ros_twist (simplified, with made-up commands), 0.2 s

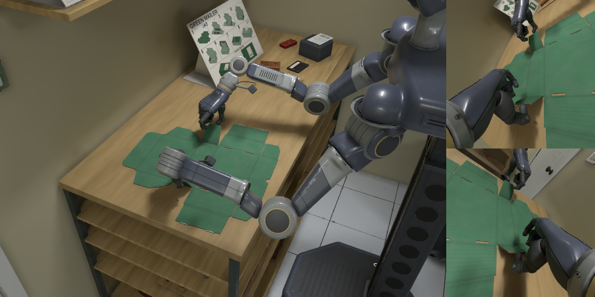R 617 -7 881, 7 15 -99, 35 92 16, 27, tips 16 18 106, 16 77 107, 6 44 74, -10 40 66, -21 39 60. L 592 260 881, 9 -14 -99, -52 84 -17, 28, tips 16 -18 106, 16 -77 107, 6 -44 74, -10 -40 66, -21 -39 60. Base. Camera 71 1046 1762, 33 -70 -64, -90 -43 0

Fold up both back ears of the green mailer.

right_twist: {linear: {x: 0.003, y: 0.046, z: 0.040}, angular: {x: 0.61, y: -0.28, z: -0.20}}
right_gripper: {position: 0.026}
right_thumb: {thumb_x: 0.000, thumb_y: 0.000, thumb_z: 0.000}
right_index: {index_x: 0.000, index_y: 0.000, index_z: 0.000}
right_middle: {middle_x: 0.000, middle_y: 0.000, middle_z: 0.000}
right_ring: {ring_x: 0.000, ring_y: 0.000, ring_z: 0.000}
right_little: {little_x: 0.000, little_y: 0.000, little_z: 0.000}
left_twist: {linear: {x: 0.010, y: -0.042, z: 0.045}, angular: {x: -0.58, y: -0.38, z: 0.18}}
left_gripper: {position: 0.028}
left_thumb: {thumb_x: 0.000, thumb_y: 0.000, thumb_z: 0.000}
left_index: {index_x: 0.000, index_y: 0.000, index_z: 0.000}
left_middle: {middle_x: 0.000, middle_y: 0.000, middle_z: 0.000}
left_ring: {ring_x: 0.000, ring_y: 0.000, ring_z: 0.000}
left_little: {little_x: 0.000, little_y: 0.000, little_z: 0.000}
cmd_vel: {linear: {x: 0.000, y: 0.000}, angular: {z: 0.00}}
